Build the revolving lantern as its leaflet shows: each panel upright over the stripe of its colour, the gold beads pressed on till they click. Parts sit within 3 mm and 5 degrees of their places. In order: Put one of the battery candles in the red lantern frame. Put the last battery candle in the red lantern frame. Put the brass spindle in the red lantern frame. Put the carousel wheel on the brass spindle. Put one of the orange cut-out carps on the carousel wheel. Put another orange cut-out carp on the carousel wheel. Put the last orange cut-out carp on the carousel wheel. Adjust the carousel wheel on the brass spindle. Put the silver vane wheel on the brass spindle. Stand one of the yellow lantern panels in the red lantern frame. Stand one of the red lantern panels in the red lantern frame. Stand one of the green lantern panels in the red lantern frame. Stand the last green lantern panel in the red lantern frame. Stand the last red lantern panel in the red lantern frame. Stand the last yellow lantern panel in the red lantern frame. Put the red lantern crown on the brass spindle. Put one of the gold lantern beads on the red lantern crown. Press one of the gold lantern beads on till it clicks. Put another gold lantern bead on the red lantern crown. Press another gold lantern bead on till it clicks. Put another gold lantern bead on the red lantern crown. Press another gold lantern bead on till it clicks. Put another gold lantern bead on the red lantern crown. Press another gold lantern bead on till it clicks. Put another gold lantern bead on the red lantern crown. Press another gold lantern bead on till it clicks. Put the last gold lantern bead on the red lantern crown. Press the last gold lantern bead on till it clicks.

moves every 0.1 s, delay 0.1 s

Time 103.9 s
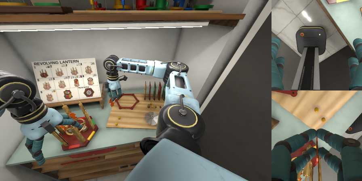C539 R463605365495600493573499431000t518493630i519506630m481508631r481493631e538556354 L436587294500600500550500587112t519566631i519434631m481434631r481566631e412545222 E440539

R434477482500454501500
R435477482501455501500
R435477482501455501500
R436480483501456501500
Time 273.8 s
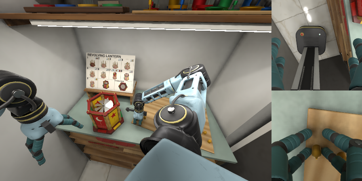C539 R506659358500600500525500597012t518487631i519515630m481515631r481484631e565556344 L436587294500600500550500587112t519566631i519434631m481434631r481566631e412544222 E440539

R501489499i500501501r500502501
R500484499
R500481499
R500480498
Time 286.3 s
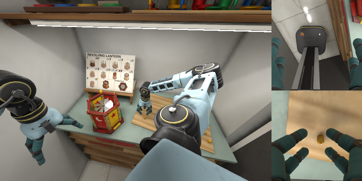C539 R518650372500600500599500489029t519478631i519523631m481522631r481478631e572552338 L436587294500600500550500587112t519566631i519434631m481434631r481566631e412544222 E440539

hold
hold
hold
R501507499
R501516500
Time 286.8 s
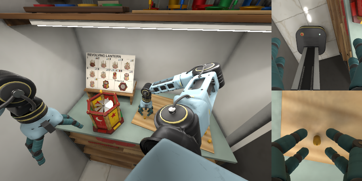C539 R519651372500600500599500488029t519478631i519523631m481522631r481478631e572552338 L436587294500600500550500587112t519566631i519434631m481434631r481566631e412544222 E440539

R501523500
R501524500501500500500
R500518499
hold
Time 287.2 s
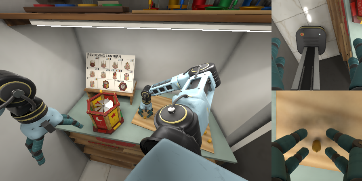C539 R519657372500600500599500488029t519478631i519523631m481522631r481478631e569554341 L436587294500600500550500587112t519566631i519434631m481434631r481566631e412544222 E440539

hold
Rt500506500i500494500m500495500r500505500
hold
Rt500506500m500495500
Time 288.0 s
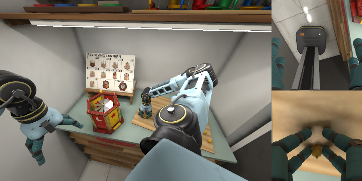C539 R519659372500600501599500488011t519486630i519514630m481516631r481484631e569554341 L436587294500600500550500587112t519566631i519434631m481434631r481566631e412544222 E440539

R501494499
R500489499m500498500
R500484499r500502500
R500481498
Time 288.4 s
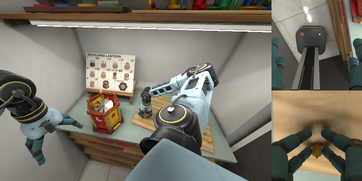C539 R519657372500600501599500488013t519485631i519515631m481516632r481484631e570553340 L436587294500600500550500587112t519566631i519434631m481434631r481566631e412544222 E440539

R500480498
R501481499m500497499r500503499
R500486499
hold
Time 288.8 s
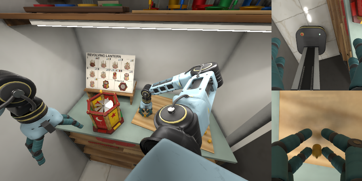C539 R519652372500600501599500488013t519485631i519515631m481516632r481484632e572551338 L436587294500600500550500587112t519566631i519434631m481434631r481566631e412544222 E440539

R500496499m500497499r500503499
hold
Rm500496499
hold
R499498498r500504499
R493492499
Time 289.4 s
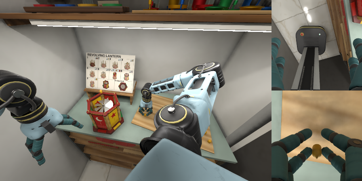C539 R519650372500600501599500488013t519485631i519515631m481515631r481484631e572551338 L436587294500600500550500587112t519566631i519434631m481434631r481566631e412544222 E440539

R485483499500499500500e498505502
R473471499
R462461499500498500500
R454453499
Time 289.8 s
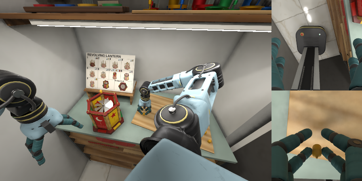C539 R514645372500600501599500489013t519485631i519515631m481516632r481485631e572552339 L436587294500600500550500587112t519566631i519434631m481434631r481566631e412544222 E440539

R450448500m500495498
R447445500500499500500r500504498
R446444500500498500500
R446444499499498500500r500505498
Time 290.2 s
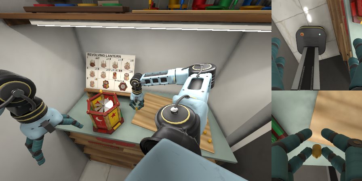C539 R499629373500600501599500490013t519485631i519515631m481515631r481484631e566554343 L436587294500600500550500587112t519566631i519434631m481434631r481566631e413544222 E440539

R446445499
R444449499499498500500
R440455499
R434467499500498500500e438507522
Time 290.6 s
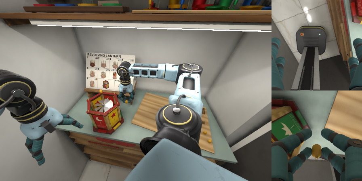C539 R482613373500600500600500492013t519485631i519515631m481515631r481484631e553557350 L436587294500600500550500587112t519566631i519434631m481434631r481566631e413544222 E440539

R428480499500498500500e431506518
R425489499500498500500r500506499e426504513
R423494499500498501500e424502507
R423496499501498501500
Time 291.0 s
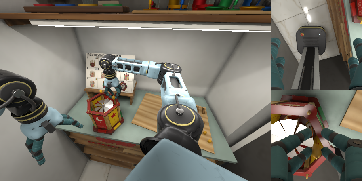C539 R460606373501600499600499494013t519485631i519515631m481515631r481485631e531559355 L436587294500600500550500587112t519566631i519434631m481434631r481566631e413544222 E440539

R424496499501498501500m500495498r500506498
R427497499501498501500
R433498499501498501500
R445501499501498501500
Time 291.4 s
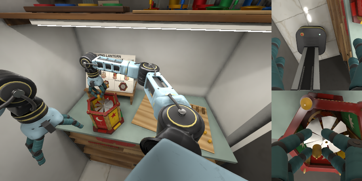C539 R437605373501600498600499496013t519485631i519515631m481515631r481485631e507558352 L436587294500600500550500587112t519566631i519434631m481434631r481566631e413544222 E440539

R460503499
R476504499
hold
Rm500494499
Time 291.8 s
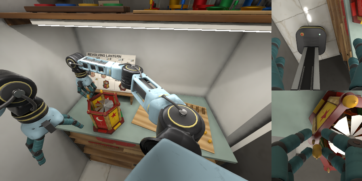C539 R425606373501600498600499498013t519485631i519515631m481515631r481485631e496558347 L436587294500600500550500587112t519566631i519434631m481434631r481566631e413544222 E440539

hold
hold
Rm500493498
hold
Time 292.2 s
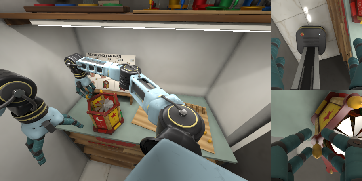C539 R424607374500600499600500498013t519485631i519515631m481515632r481485631e496558347 L436587294500600500550500587112t519566631i519434631m481434631r481566631e413544222 E440539

R501500498r500505497
R501503499m500493497
R501506499
R501507499r500506498
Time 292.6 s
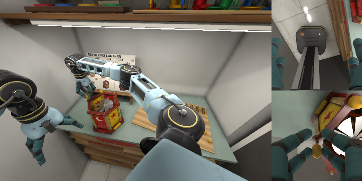C539 R424607374500600499600500498013t519485631i519515631m481515631r481484631e496558347 L436587294500600500550500587112t519566631i519434631m481434631r481566631e413544222 E440539

R501508499
R501508498
R501507498t500495500i500505500m500499498r500502498
R501505498m500500498r500501499
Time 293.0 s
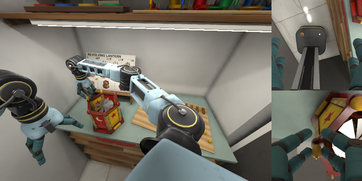C539 R424610374500600499600500498015t519484631i519515631m481515631r481484631e496559347 L436587294500600500550500587112t519566631i519434631m481434631r481566631e413544222 E440539

Rm500501499r500500499
Rm500501499r500500499
R501496498m500501500r500499500
R501488498501500500500m500502500r500499500
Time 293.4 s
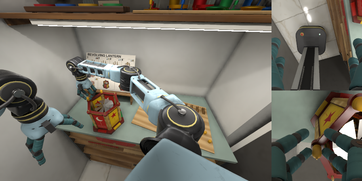C539 R424611374500600499600500498023t519480631i519520631m481517630r481484630e496560347 L436587294500600500550500587112t519566631i519434631m481434631r481566631e413544222 E440539

R501482498502500500500t500506500i500494500m500498501r500502501
hold
R501491498t500506500
Rt500506500i500494500m500497501r500503501
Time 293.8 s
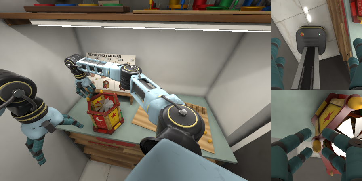C539 R424607374500600501600500498013t519486631i519515631m481515631r481485631e496558348 L436587294500600500550500587112t519566631i519434631m481434631r481566631e413544222 E440539

R501498499i500495500m500496501r500504501
Rm500496501r500504501
Rt500502499i500497499m500498499r500502499
Rt500501500i500499500m500497500r500503500
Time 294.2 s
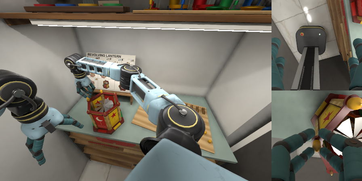C539 R424606374500600501600500498003t519491631i519510631m481512631r481489631e496558347 L436587294500600500550500587112t519566631i519434631m481434631r481566631e413544222 E440539

R501500498
R501504498m500498500r500501500
R501508498
R501511498
R501513498
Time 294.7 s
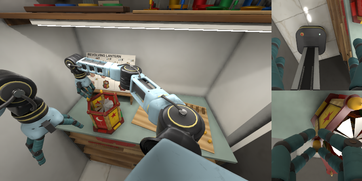C539 R424608374500600501600500498003t519491631i519510631m481510631r481490631e496558348 L436587294500600500550500587112t519566631i519434631m481434631r481566631e413544222 E440539

R501516499500500500500r500501500
R500517499
R500516500
R500512500r500503501
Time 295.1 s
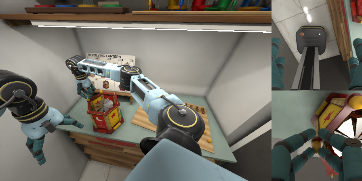C539 R423609375499600500600501498003t519491631i519510631m481510630r481489630e495559348 L436587295500600500550500587112t519566631i519434631m481434631r481566631e412544223 E440539

R500502500r500503501
R500495500t500490500i500510500m500509502r500492502
R501494500m500511501r500491501
R501495499m500511501r500489501
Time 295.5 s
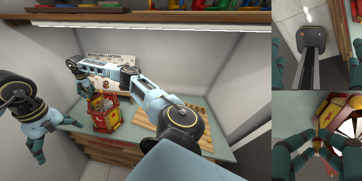C539 R423608374500600499600500498011t519486631i519513631m481514631r481487631e496559348 L436587294500600500550500587112t519566631i519434631m481434631r481566631e413544223 E440539

Rr500494500
Rm500501500r500498500
Rm500498499r500501499
R501502498
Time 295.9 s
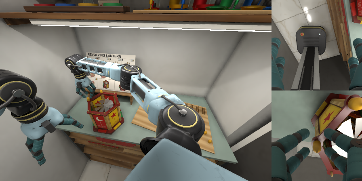C539 R424607374500600500600500498022t519481631i519519631m481522632r481479632e496558348 L436587294500600500550500587112t519566631i519434631m481434631r481566631e413544222 E440539

R500510499
R501515499m500499500
hold
R501506498
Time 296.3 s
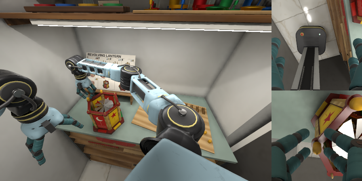C539 R424610374500600500600500498022t519481631i519520631m481520631r481481631e496560347 L436587294500600500550500587112t519566631i519434631m481434631r481566631e413544222 E440539

hold
hold
Rt500502499i500497499m500498499r500502499
Rt500510496i500485495m500486495r500514495
Rt500502499i500496499m500497499r500502499
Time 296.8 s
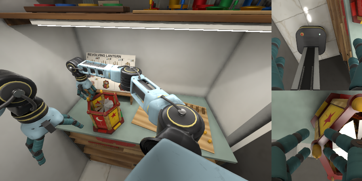C539 R424611374500600500600500498020t519482631i519518631m481519631r481482630e496560348 L436587294500600500550500587112t519566631i519434631m481434631r481566631e413544222 E440539

Rt500510496i500484494m500484494r500515494
R501499498t500515493i500477487m500473486r500526486
Rt500518491i500474484m500469483r500530483
Rt500510495i500485490m500473485r500526486
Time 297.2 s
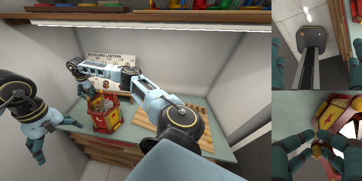C539 R424611374500600500600500498000t519492627i519503626m481514630r481486629e496560347 L436587294500600500550500587112t519566631i519434631m481434631r481566631e413544222 E440539

Rt500503499i500494497m500482492r500518492
Rt500497501i500504501m500492497r500508497
R501496498t500491503i500512504m500501500r500500501
R501495498t500492503m500499500
Rt500498501i500503501m500493498r500506498
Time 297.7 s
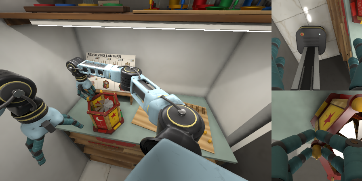C539 R424611374500600500600500498006t519487629i519509628m481515630r481484630e496560347 L436587294500600500550500587112t519566631i519434631m481434631r481566631e413544222 E440539

Rt500508497i500489495m500483493r500517493
Rt500516492i500477488m500474486r500527486
Rt500514493m500474486r500526486
Rt500507497i500490495m500478489r500523488
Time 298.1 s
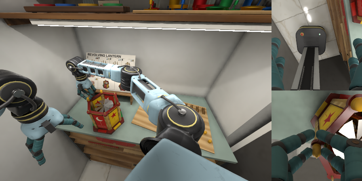C539 R424610374500600500600500498000t519492627i519504625m481513630r481486630e497560347 L436587294500600500550500587112t519566631i519434631m481434631r481566631e413544222 E440539

Rt500500501i500499500m500487495r500513494
Rt500498501i500503501m500490496r500511495
Rt500494502i500508503m500495498r500506498
Rt500490503i500514504m500502500r500498500
Rt500489503i500515505m500506501r500495501
Rm500506501r500495501
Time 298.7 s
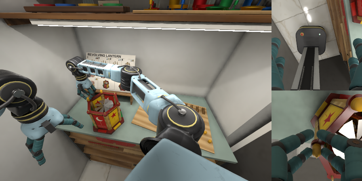C539 R424610374500600500600500498012t519484630i519513628m481516630r481484630e497560348 L436587294500600500550500587112t519566631i519434631m481434631r481566631e413544222 E440539

Rm500505501
R501495498m500502500
R502486498i500501500
R507473499
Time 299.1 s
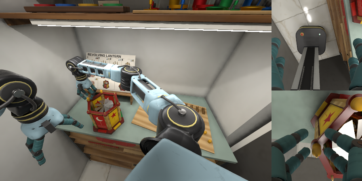C539 R424610374500600500600500498026t519479631i519521631m481520631r481480631e497559348 L436587294500600500550500587112t519566631i519434631m481434631r481566631e413544222 E440539

R517461499500501500500t500501500i500499500
R533460500500502500500t500498500i500502500m500502500r500498500
R553473501500504500500
R571489503500506500500i500502500r500498500
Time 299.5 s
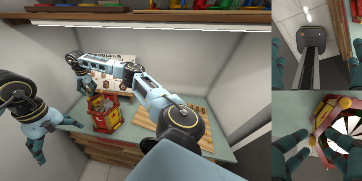C539 R430599374499600501600501496027t519478631i519521631m481521631r481479631e505556351 L436587294500600500550500587112t519566631i519434631m481434631r481566631e413544222 E440539

R581502503500507499500
R586507503499507499500
R587509502499507499500
R587512502499507499500
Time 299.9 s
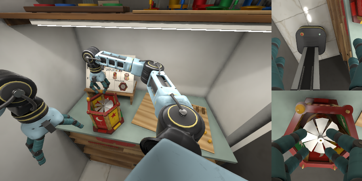C539 R453599376499600501599501490029t519477631i519523631m481522631r481478631e530557355 L436587294500600500550500587112t519566631i519434631m481434631r481566631e413544222 E440539

R586517502499507499500
R585522502499507499500
R584526503499507499500
R583528503499507499500
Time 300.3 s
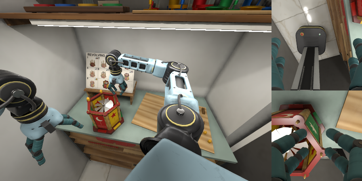C539 R479605377499600501598501482029t519477631i519523631m481522631r481478631e555556350 L436587294500600500550500587112t519566631i519434631m481434631r481566631e413544222 E440539

R582528503499507499500e559491465
R582528502499507499500e553491462
R582528502500507499500e549491459
R582528502500507499500e542491459
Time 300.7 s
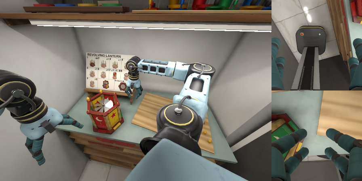C539 R504614379499600501597501475029t519477631i519523631m481522631r481478631e573553338 L436587294500600500550500587112t519566631i519434631m481434631r481566631e412544222 E440539

R582529503500507499500
R581529503500506499500
R581528503500506500500
R582528503500507500500e521497468
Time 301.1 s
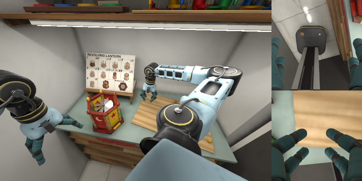C539 R529623381500600500595500468029t519477631i519523631m481522631r481478631e583550326 L436587294500600500550500587112t519566631i519434631m481434631r481566631e412544222 E440539

R582528502500507500500
R582528503501507499500
R582529502501506499500
R581528503501506499500e508508485
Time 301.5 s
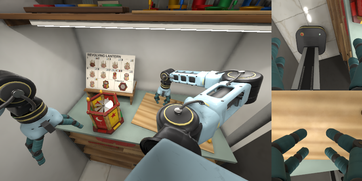C539 R554633382499600500592501461029t519477631i519523631m481522631r481478631e588550318 L436587294500600500550500587112t519566631i519434631m481434631r481566631e412544222 E440539

R582528503500507499500e506514489
R579528503500507499500
R573528502500506499500
R562526501501505499500
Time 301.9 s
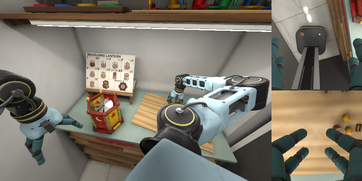C539 R579642384499600500589500455029t519477631i519523631m481522631r481478631e589554315 L436587294500600500550500587112t519566631i519434631m481434631r481566631e412544222 E440539

R547523501
R531519501501503499500
R517512500
hold
